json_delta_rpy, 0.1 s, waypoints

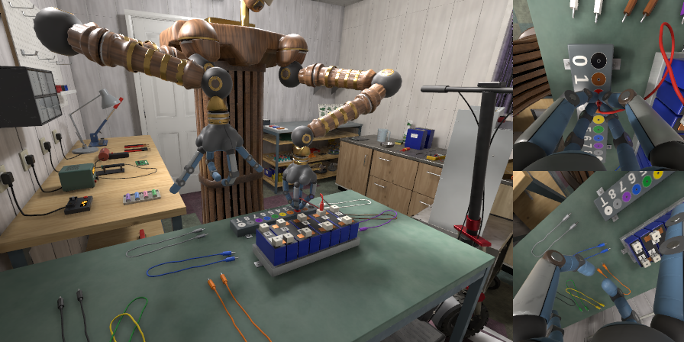R 452 -353 248, 0 0 -100, 100 4 0, 24, tips 0 -22 163, 144 0 159, 0 22 162, -143 0 160. L 423 3 63, 0 0 -100, 80 60 0, 6, tips 0 13 179, 13 0 179, 1 -12 179, -13 1 179. Base. Camera 1086 -665 529, -78 54 -33, 57 82 1

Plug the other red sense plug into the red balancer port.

{"right": {"position": {"x": 0.7, "y": -0.5, "z": -0.2}, "rotation": {"roll": 0.4, "pitch": 0.1, "yaw": 0.0}, "grip": 0.13, "thumb": {"thumb_x": 0.0, "thumb_y": -0.4, "thumb_z": 0.3}, "index": {"index_x": 2.2, "index_y": -0.1, "index_z": -1.9}, "middle": {"middle_x": -0.1, "middle_y": -0.1, "middle_z": 0.1}, "ring": {"ring_x": -3.9, "ring_y": 0.0, "ring_z": -3.9}}, "left": {"position": {"x": 0.2, "y": 0.0, "z": -17.2}, "rotation": {"roll": 0.0, "pitch": 0.0, "yaw": 0.6}, "grip": 0.00, "thumb": {"thumb_x": -2.0, "thumb_y": -20.1, "thumb_z": -11.8}, "index": {"index_x": -27.9, "index_y": 0.0, "index_z": -18.6}, "middle": {"middle_x": -0.5, "middle_y": 28.4, "middle_z": -19.4}, "ring": {"ring_x": 28.6, "ring_y": -0.4, "ring_z": -18.6}}, "base": {"forward": -0.1, "left": -0.3, "turn_left": 0.0}}
